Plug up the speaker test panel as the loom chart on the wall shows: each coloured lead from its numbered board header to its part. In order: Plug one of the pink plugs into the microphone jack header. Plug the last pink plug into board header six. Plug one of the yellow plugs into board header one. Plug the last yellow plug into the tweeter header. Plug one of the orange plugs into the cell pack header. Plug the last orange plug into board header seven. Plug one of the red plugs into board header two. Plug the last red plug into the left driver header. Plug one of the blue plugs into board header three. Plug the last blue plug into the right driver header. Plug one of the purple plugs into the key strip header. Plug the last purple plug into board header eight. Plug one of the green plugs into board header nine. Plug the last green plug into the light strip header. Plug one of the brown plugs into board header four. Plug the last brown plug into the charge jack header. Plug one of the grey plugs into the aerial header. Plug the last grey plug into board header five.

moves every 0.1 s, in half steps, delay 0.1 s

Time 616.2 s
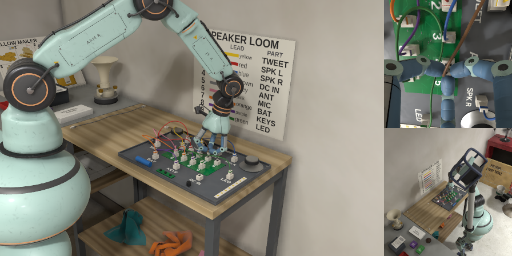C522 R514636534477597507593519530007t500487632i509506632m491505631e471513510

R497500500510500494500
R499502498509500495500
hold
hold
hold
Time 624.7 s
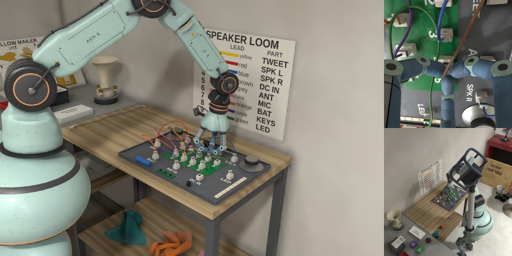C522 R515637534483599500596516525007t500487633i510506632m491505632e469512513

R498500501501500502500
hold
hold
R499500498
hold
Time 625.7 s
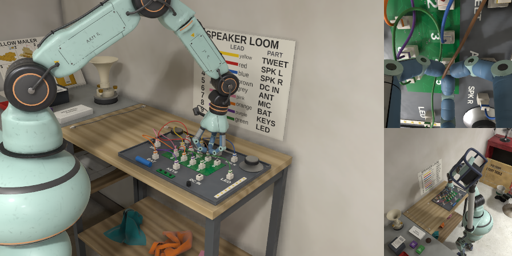C522 R514637534482598501595517525007t500487633i510506632m491505632e469512512

R500498497495500504500
R500500497494498505500
R500500497494498505500
R502500499495498504500
hold
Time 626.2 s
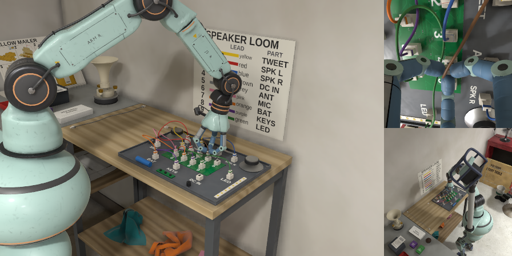C522 R514636534478598496594522525007t500487633i510506632m491505632e470514513

R500502500500500500500
hold
Ri494496497
R498500501m505497497
R498502501i494496496
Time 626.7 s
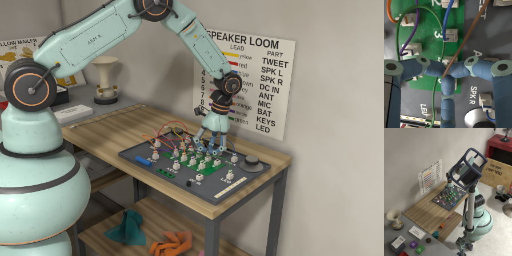C522 R514637534478598496594522525007t500487633i509506632m491505632e470514513

Rt500506496
R500504500
R500504500
R500506500
hold
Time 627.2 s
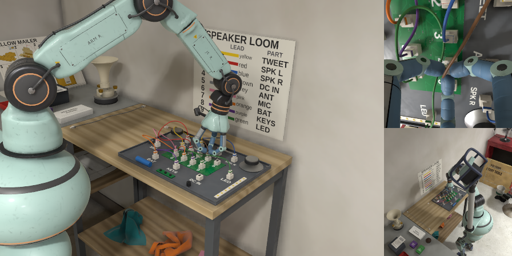C522 R514637534478598496594522525007t500487633i509506632m491505632e471515514

hold
R500502500
R500500500
hold
R501500502
R501502502
hold
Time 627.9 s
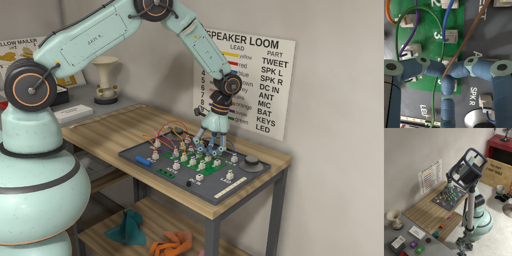C522 R514637534478598496594522525007t500487633i509506632m491505632e471515514

R500504500
hold
R500504500
hold
hold
R500506500t500508495i491495493m508496494
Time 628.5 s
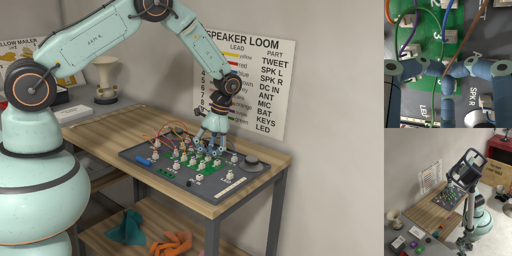C522 R514637534478598496594522525007t500487633i509506632m491505632e471515514

Rt500509495i490494493m509495494
R502506499
hold
R502508499
hold
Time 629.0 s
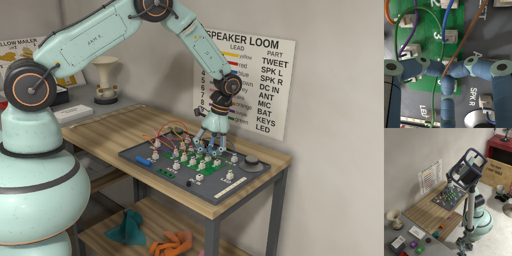C522 R514637534478598496594522525007t500487633i509505632m491505632e471515514

R503508500
hold
hold
R502508499t500510494m509495493
R503510500i489494492
hold
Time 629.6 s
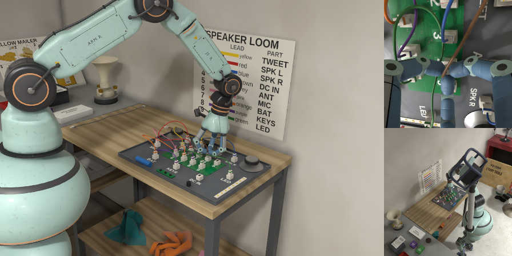C522 R514638534478598496594522525007t500487633i509505632m491505632e471516514

R503510500
R503508500
R503508500
hold
hold
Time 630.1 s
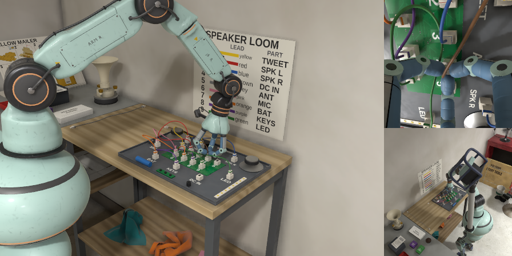C522 R514639534478598496594522525007t500487633i509505632m491505632e471516514

hold
R504506502t500508494i491495493m508496494
R504506505t500502497i498499497m501500497
R504504505t500495499i506503499m494504500
Rt500493500i509505500m491506501
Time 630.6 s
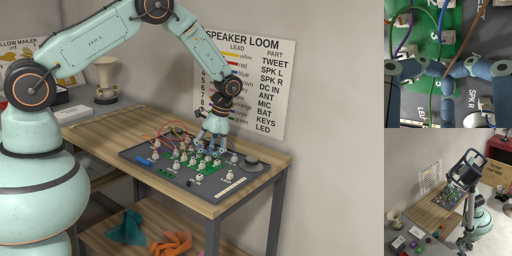C522 R515639534478598496594522525008t500486632i509506631m491505630e471517514

R501498502t500493501i509505502
R500492500
R499484498t500499500i502501501
R499474498500498500500
R500460500500494500500
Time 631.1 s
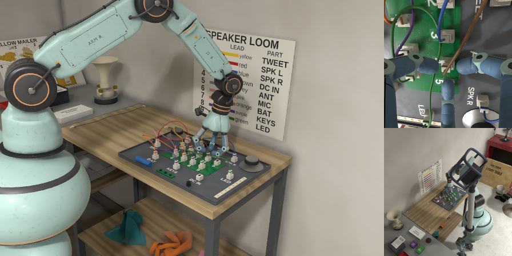C522 R515635534479598496594522526026t500479632i518510633m482511632e470514514

R498450504500486500500
R492444515500466497500
R485442529499446496500
R479452542499436496500
R472466553502432496500
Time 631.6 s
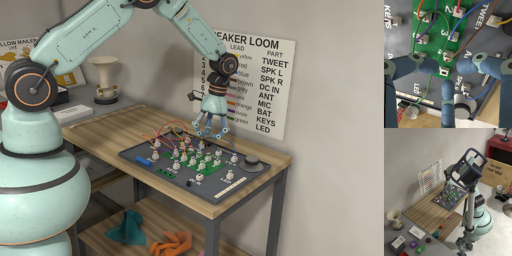C522 R512621540484598489579519559026t500479632i518510633m482511632e462505516

R468478557503432495500
R466486561503432495500
R464494563502432496500
R466498564505430496500
R466500561506432498500
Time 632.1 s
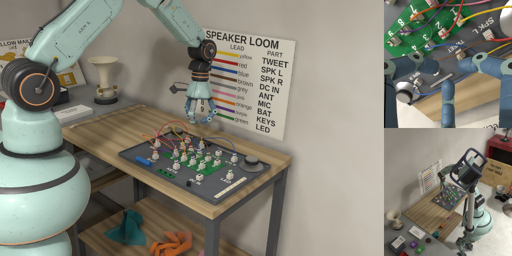C522 R503618557497599486526514595026t500479632i518510633m482511632e452501524

R466500561506432498500
R467500563506430498500
R467498563506432500500
R466498561506434500500
R466500561507432499500
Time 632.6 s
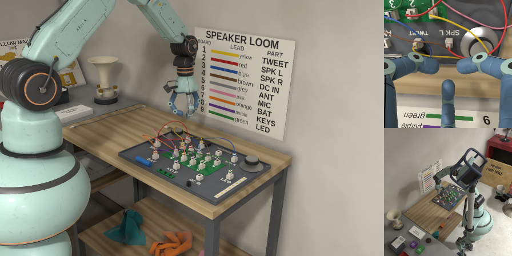C522 R494618574506600493462509592026t500479632i518510633m482511632e445499530

R467502560507432502500
R469502562505432503500
R469506562505432503500
R469512559505432503500
R469520556505430503500
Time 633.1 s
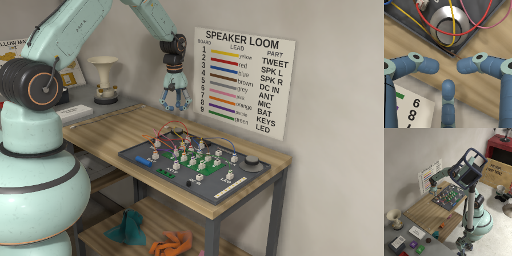C522 R485619591505600502413504550026t500479632i518510633m482511632e441502536

R471528555505432506500
R475538551505432506500
R480548544504432505500
R482558534502436506500
R485560526501446504500
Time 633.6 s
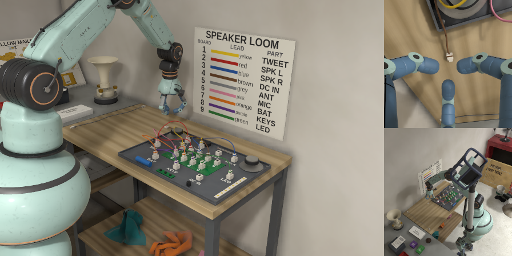C522 R478631604497600505401497488026t500479632i518510633m482511632e443513545

R490554519503464503500
R494542511501484502500
R497524505500494500500
hold
hold
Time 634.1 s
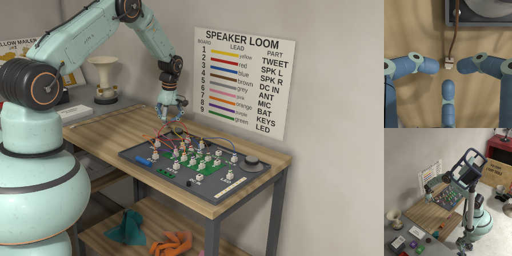C522 R476640607494600505405496470026t500479632i518510633m482511632e445520549

hold
R500506497500506500500
R500516494501518502500
R499524496501520502500
R499524498
R499520498
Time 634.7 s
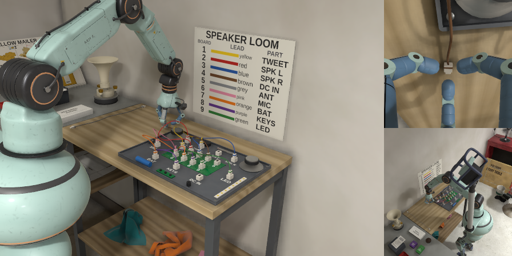C522 R476644606494600506402496480026t500479632i518510633m482511632e445522550

R499512498
R500506500
hold
R500504500
hold
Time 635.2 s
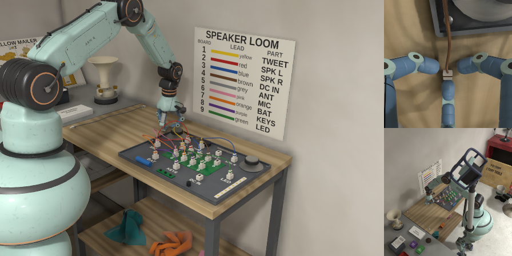C522 R476646606494600506402496480025t500479632i518510633m482511632e446523550

hold
Rm500500501
Rm500500502
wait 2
R502504499t500505500i496498500m504497501
hold
Ri495498500
Rt500504500i495497500m504498501
Rt500504500i496497500m503498501
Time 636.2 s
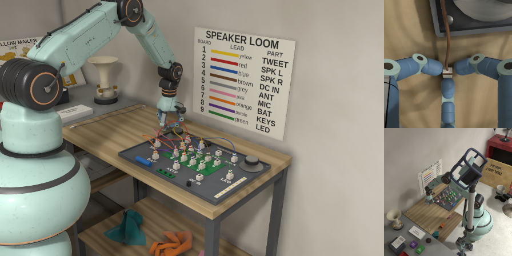C522 R476646606494600506402496480016t500484632i514508633m486508632e446523550

Rt500501500i496497500m504498501
Rt500498500i500500499
Ri500500499m504497500
Rt500503498i496498497m502499498
Rt500508496i490494494m506497496
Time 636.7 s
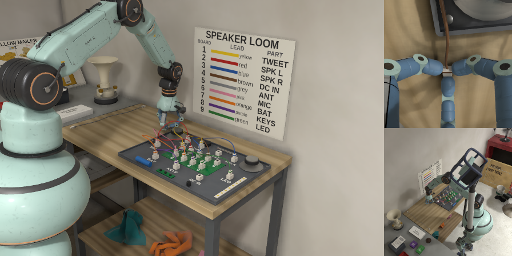C522 R476646606494600506402496480013t500483633i512507633m489506632e446523550

Rt500511493i486492490m510495493
Rt500511493i486491489m511494492
Rt500510494m510494493
hold
Rm510494494
